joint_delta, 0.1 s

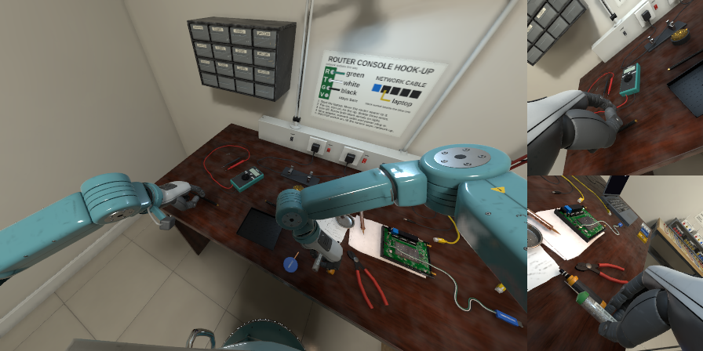R joints 90 15 -115 105 92 -99 -152, 337 -144 818, 0 0 -100, -43 -90 0, 11, tips 16 34 124, 21 60 127, 4 60 126. L joints 30 60 -34 138 37 -80 48, 417 240 903, 0 0 -100, -99 17 0, 0, tips 33 -78 95, 29 -110 121, 5 -40 64. Torso joints 288. Base. Head 3 47. Camera 155 5 1343, 68 4 -73, 6 -100 0

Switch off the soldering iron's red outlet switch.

R500500500500500500500489t501516495i499491497m500495498 Lt501500500i500500500m500500500 B500500500 E499500
